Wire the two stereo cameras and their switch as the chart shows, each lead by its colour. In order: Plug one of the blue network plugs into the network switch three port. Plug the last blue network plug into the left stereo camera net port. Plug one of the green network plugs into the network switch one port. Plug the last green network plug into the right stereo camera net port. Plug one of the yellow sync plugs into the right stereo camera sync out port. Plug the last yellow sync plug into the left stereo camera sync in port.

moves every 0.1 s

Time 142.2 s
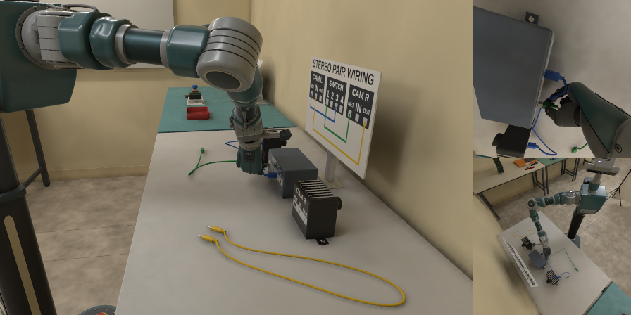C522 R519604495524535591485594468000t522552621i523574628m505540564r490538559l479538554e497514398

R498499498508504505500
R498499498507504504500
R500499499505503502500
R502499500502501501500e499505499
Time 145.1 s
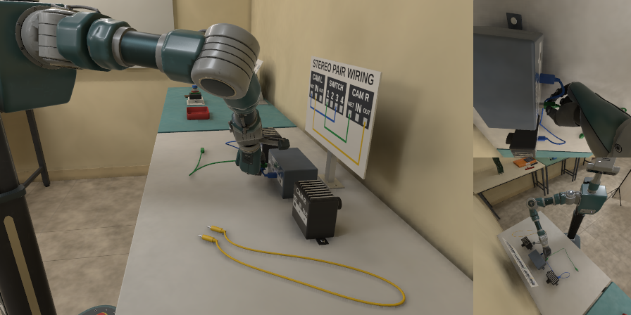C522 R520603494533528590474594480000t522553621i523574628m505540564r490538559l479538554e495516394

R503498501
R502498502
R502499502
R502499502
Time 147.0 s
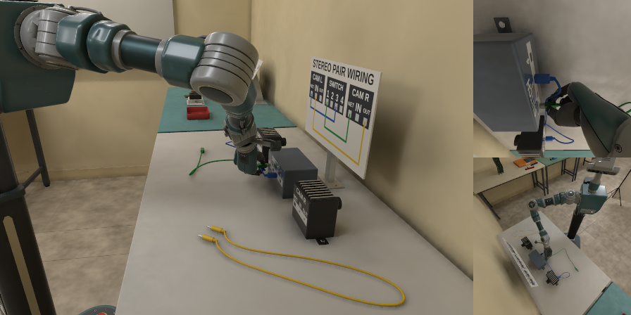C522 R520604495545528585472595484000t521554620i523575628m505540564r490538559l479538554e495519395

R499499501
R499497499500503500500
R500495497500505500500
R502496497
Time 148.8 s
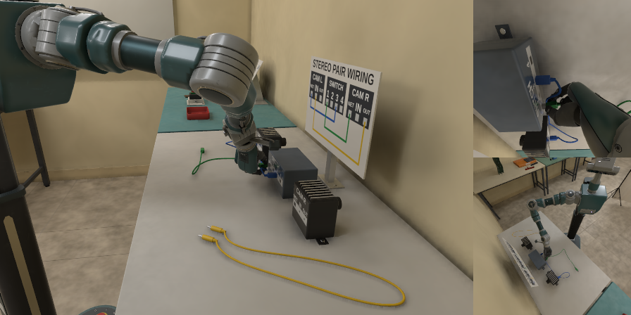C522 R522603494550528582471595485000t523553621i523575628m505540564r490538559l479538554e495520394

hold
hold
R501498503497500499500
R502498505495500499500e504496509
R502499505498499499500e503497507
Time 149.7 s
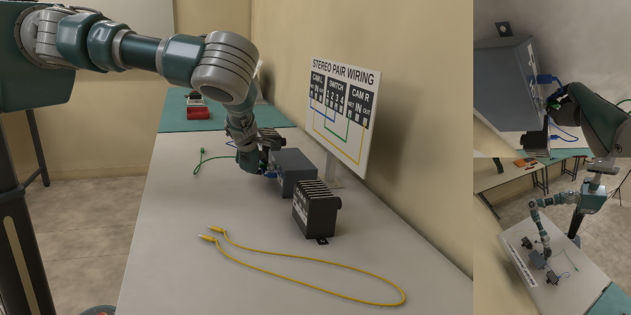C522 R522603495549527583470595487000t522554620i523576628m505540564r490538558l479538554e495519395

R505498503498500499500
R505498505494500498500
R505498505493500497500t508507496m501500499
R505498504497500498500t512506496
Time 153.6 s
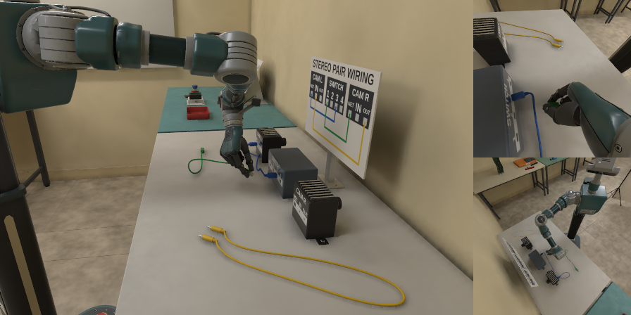C522 R509607488547588495450523417000t530553621i522574628m506540565r490538558l479538554e499519443

R493502498482504505500
R493503498482504505500
R493503498482504505500
R493504498482504505500
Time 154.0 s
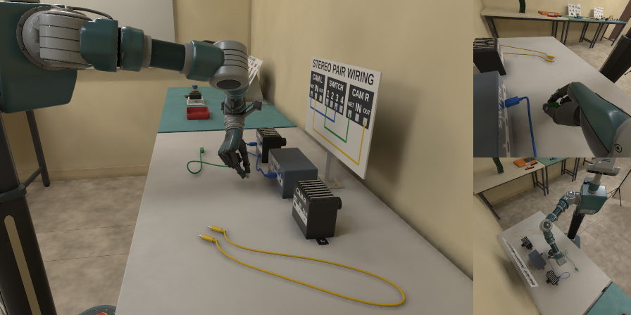C522 R506609486539587470444496417000t530553621i522574628m506540565r490538558l479538554e495524455

R493504498482503505500
R491506497482503506500e479518532
R491506496483503506500e477516533
R491506496485503505500e476513530
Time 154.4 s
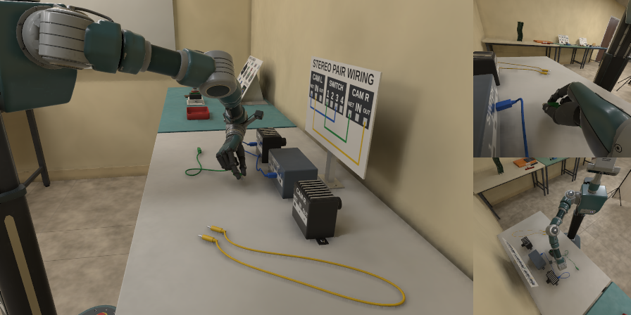C522 R504611484531580449442473423000t530553621i522574628m506540565r490538558l479538554e487531468

R491507495489502503500e480511524
R491508495495501501500e489508512
R491510494e495508505
R493512495500500500500
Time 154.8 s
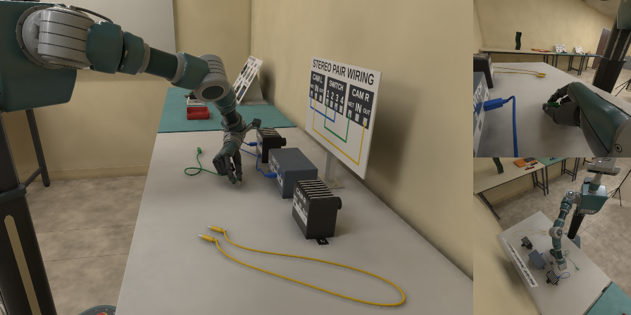C522 R500615481528575440441464427000t530553620i522574628m506540565r490538558l479538554e482534474

R495512497
R497508499
hold
hold
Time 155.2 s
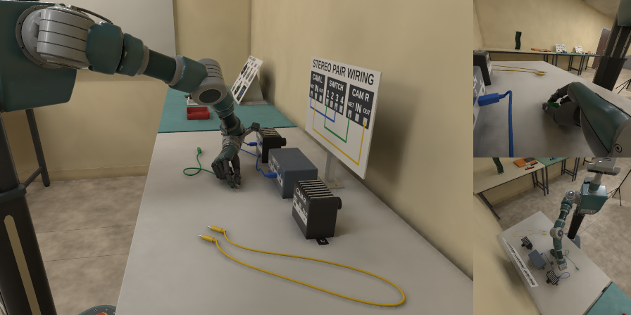C522 R499618481528575440441464427000t531554620i522574628m506540565r490538558l479538554e480537474

Rt497506497i500492499m499500499
Rt490500497i500514500
Ri500518499
Rt491499498i500519499
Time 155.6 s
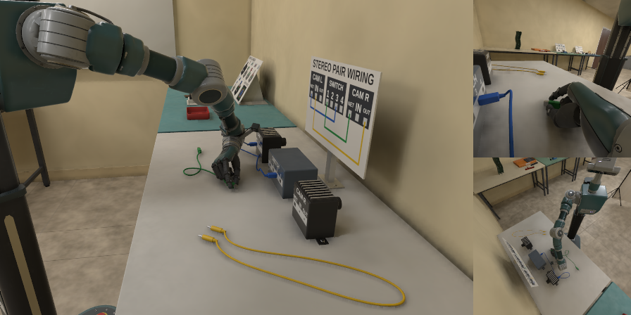C522 R499618481528575440441464427000t523555618i522585628m505540564r490538558l479538554e480537474

Rt498499499i500507499
Rt501499500
Ri500501499
Ri499500499
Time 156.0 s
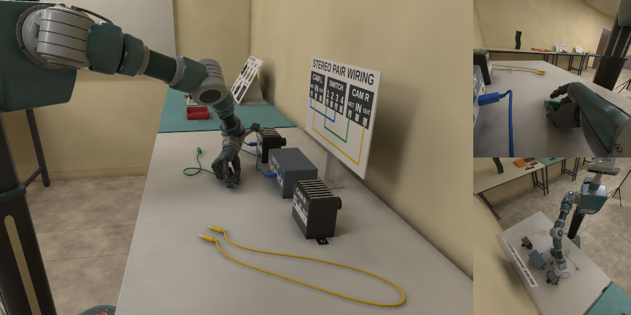C522 R499618481528576440441464427000t522553617i522593627m505540564r490538559l479538554e480537474

Ri499499499
Ri499497500
Ri500496500
Ri500496499
hold
R498497500i500498499
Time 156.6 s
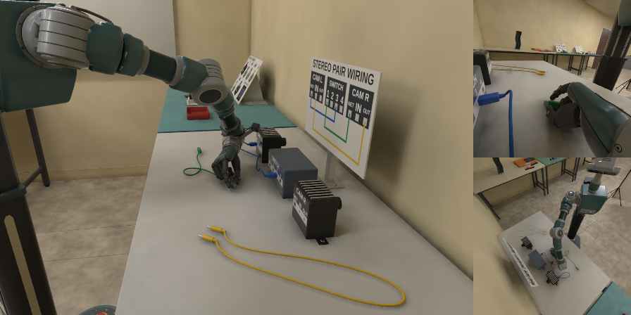C522 R499618481528576441441464427000t522553617i521587625m505540564r490538559l479538554e480537474

R496489500500499500500
R493480500501497501500
R488477500503492502500
R483478500504487502500
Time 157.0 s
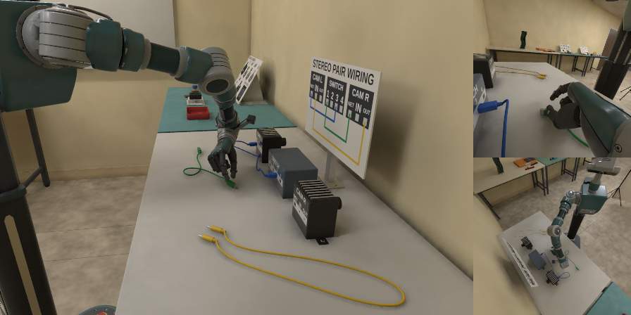C522 R496611482531578445449465422000t522553617i521586625m505540564r490538559l479538554e485530472

R481481501504484503500
R481482501504484504500
R479483501504484504500
R479484500504485504500
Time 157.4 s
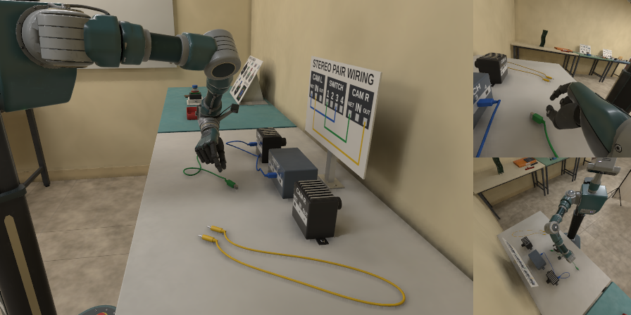C522 R488603483538583459471469410000t522553617i521586625m505540564r490538559l479538554e489519469

R485492501503490503500
R492500501501495501500
R496503501
R497502500
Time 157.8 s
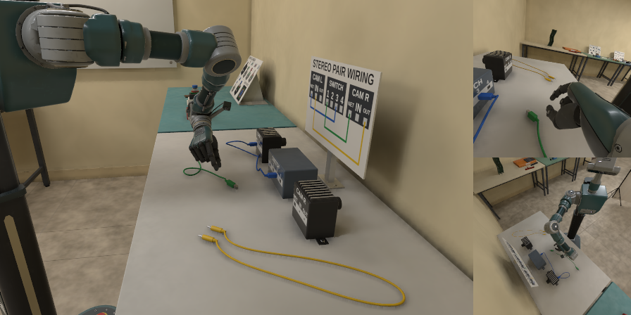C522 R486603483539584463478470407000t522553617i521586625m505540564r490538559l479538554e489517469

hold
R498500500
hold
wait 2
R501499501500504500500
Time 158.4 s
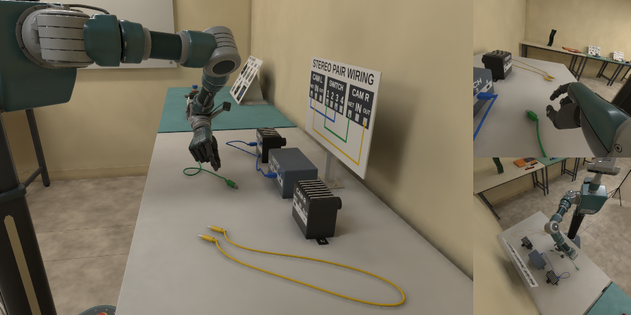C522 R485603483539584463478470407000t522553617i521586625m505540564r490538559l479538554e489517470

R503499503500508500500
R504500504500512500500
R504500504500514500500
R505499504500516500500
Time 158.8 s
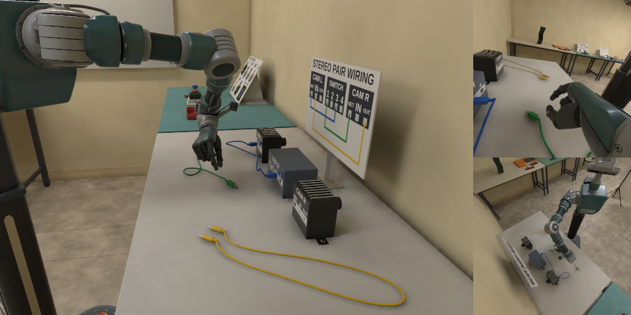C522 R487603484534584458466470411000t522553617i521586625m505540564r490538559l479538554e489519469

R505499504500517500500
R505499505500517499500
R505499504500515499500
R504500503500512500500
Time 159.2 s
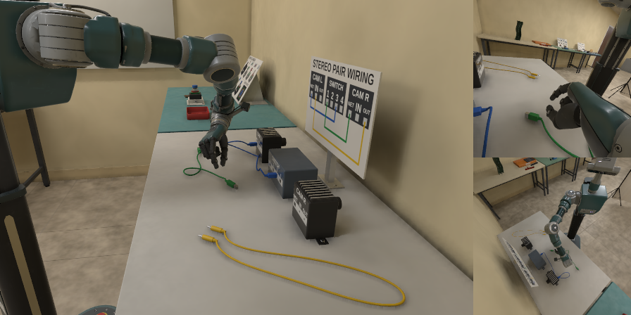C522 R489603486524584451445470422000t522553617i521586625m505540564r490538559l479538554e489522469

R503500502500509500500
R501499502
R500499501
hold
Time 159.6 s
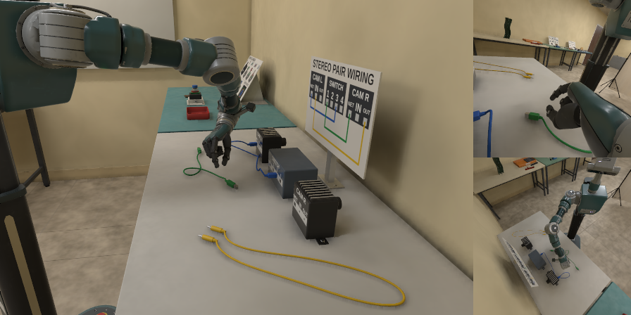C522 R490603487518584448437469428000t522553617i521586625m505540564r490538559l479538554e488523469

hold
R499500500
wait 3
R503507497
R508516494
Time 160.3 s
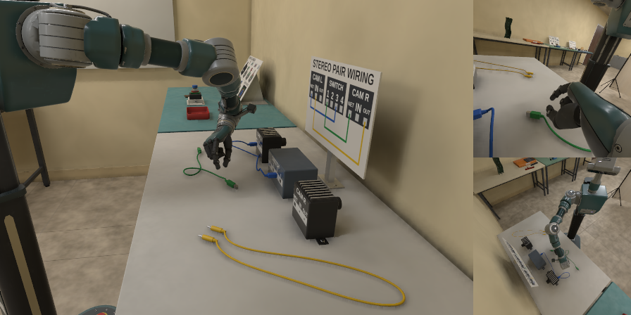C522 R491604487518584448438469428000t522553617i521586625m505540564r490538559l479538554e488524469

R510521492
R509520493501500500500
R506517495
R504513496
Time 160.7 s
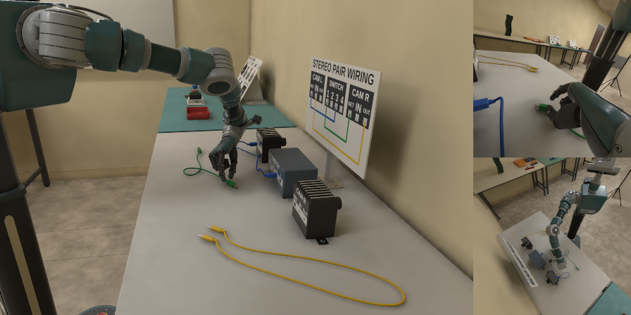C522 R495613484518584449437470428000t522553617i521586625m505540564r490538559l479538554e487530469

R503511497
R502510498
R500507499
hold
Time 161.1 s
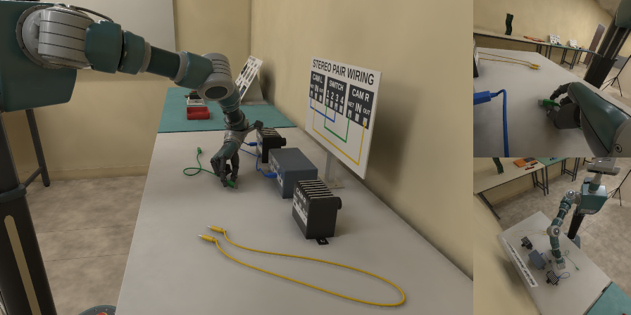C522 R497617483518584449438470428000t522553617i521586625m505540564r490538559l479538554e485533470

R499500499
hold
hold
hold
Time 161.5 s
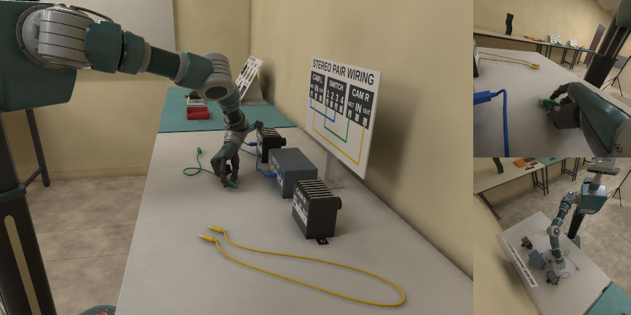C522 R497618483518584449438470428000t522553617i521586625m505540564r490538559l479538554e485533470

hold
hold
R497499499
R496499499
R497499499
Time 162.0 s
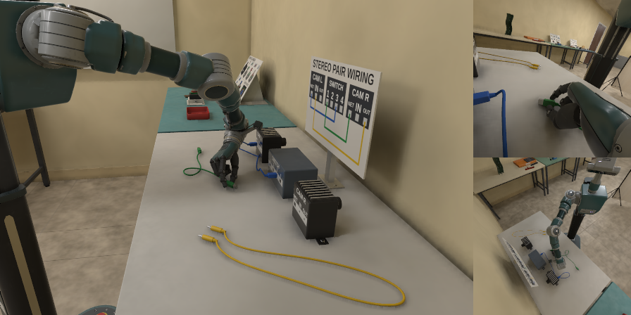C522 R496618483518584449438470428000t522553617i521586625m505540564r490538559l479538554e485533469

hold
hold
hold
Ri500486500
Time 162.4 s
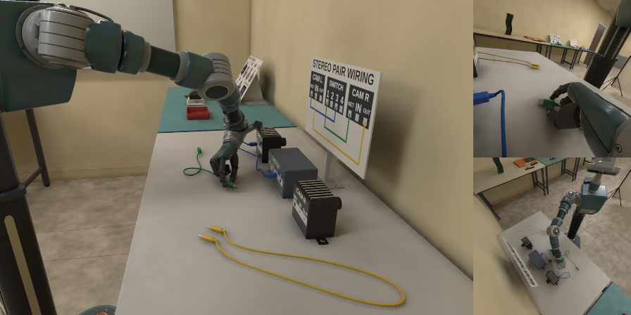C522 R496617483518584449438470428000t522553617i521586625m505540564r490538559l479538554e485533469

Ri501489502
Ri501490501
Rt502500500i500490501
Rt506500499i500488499
